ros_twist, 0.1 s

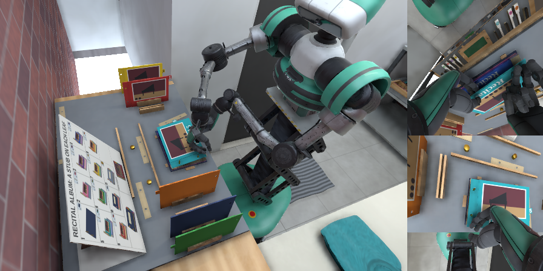R 423 34 76, -56 31 -77, 66 -39 -64, 10, tips 15 34 125, 24 59 126, 6 59 125, -10 40 66, -22 39 60. L 433 -94 65, 98 1 -22, 22 7 97, 5, tips 14 -36 124, 22 -57 126, 5 -57 124, -10 -43 56, -22 -42 51. Base. Camera 748 591 868, -32 -59 -74, -92 37 11

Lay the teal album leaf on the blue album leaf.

right_twist: {linear: {x: 0.000, y: 0.000, z: 0.000}, angular: {x: 0.00, y: 0.00, z: 0.00}}
right_gripper: {position: 0.010}
right_thumb: {thumb_x: 0.000, thumb_y: 0.000, thumb_z: 0.000}
right_index: {index_x: 0.000, index_y: 0.000, index_z: 0.000}
right_middle: {middle_x: 0.000, middle_y: 0.000, middle_z: 0.000}
right_ring: {ring_x: 0.000, ring_y: 0.000, ring_z: 0.000}
right_little: {little_x: 0.000, little_y: 0.000, little_z: 0.000}
left_twist: {linear: {x: -0.040, y: -0.094, z: -0.038}, angular: {x: 0.01, y: 0.73, z: 0.01}}
left_gripper: {position: 0.009}
left_thumb: {thumb_x: 0.000, thumb_y: 0.000, thumb_z: 0.000}
left_index: {index_x: 0.000, index_y: 0.000, index_z: 0.000}
left_middle: {middle_x: 0.000, middle_y: 0.000, middle_z: 0.000}
left_ring: {ring_x: 0.000, ring_y: 0.000, ring_z: 0.000}
left_little: {little_x: 0.000, little_y: 0.000, little_z: 0.000}
cmd_vel: {linear: {x: 0.000, y: 0.000}, angular: {z: 0.00}}
